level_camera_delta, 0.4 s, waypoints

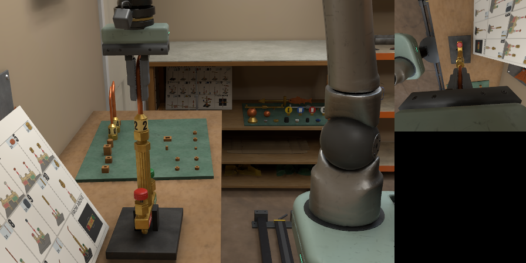R -108 253 892, 0 100 0, -100 0 1, 8. Base. Camera 549, -1 35 94, 100 2 0

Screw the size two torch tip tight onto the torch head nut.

R501501499500500500492 B500500500
